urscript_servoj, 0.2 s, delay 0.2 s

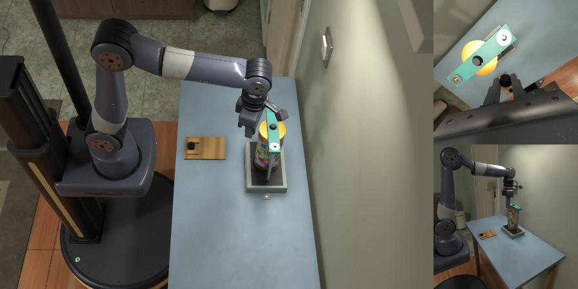R joints 5 19 77 0 84 -164, 483 -33 266, 0 0 -100, -35 -94 0, 25. Torso joints 428. Base. Camera 390 -737 1284, 0 54 -84, 100 1 1
servoj([0.0822, 0.3401, 1.3408, 0.0044, 1.4592, -2.8695])
rq_move(197)
set_torso([0.428])
set_base([0.000, 0.000, 0.0000])

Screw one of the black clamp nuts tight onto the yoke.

servoj([0.1566, 0.5062, 1.0223, 0.0003, 1.6056, -2.8623])
rq_move(217)
set_base([0.000, 0.000, 0.0004])
